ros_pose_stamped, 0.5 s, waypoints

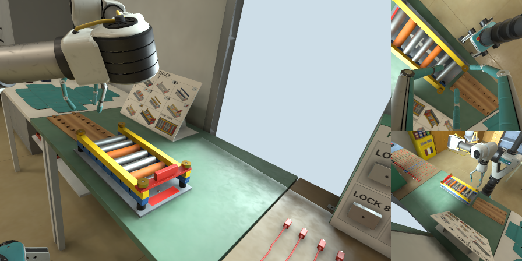R 386 -58 190, 1 0 -100, -41 91 0, 77, tips 0 -45 200, 39 22 200, -39 22 200. Base. Camera 195 -814 453, 62 68 -38, 77 -61 16
pose: {position: {x: 0.3862, y: -0.0583, z: 0.1900}, orientation: {x: -0.211, y: 0.977, z: 0.001, w: 0.004}}
gripper: {position: 0.0773}
thumb: {thumb_x: 0.0000, thumb_y: -0.0453, thumb_z: 0.1999}
index: {index_x: 0.0391, index_y: 0.0223, index_z: 0.1997}
middle: {middle_x: -0.0389, middle_y: 0.0224, middle_z: 0.1999}
base: {forward: 0.0000, left: 0.0000, turn_left: 0.000}

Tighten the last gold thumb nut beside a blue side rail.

pose: {position: {x: 0.3993, y: -0.0791, z: 0.2374}, orientation: {x: -0.211, y: 0.977, z: 0.001, w: 0.004}}
gripper: {position: 0.0796}
thumb: {thumb_x: 0.0000, thumb_y: -0.0462, thumb_z: 0.1999}
index: {index_x: 0.0405, index_y: 0.0229, index_z: 0.1997}
middle: {middle_x: -0.0400, middle_y: 0.0229, middle_z: 0.1999}
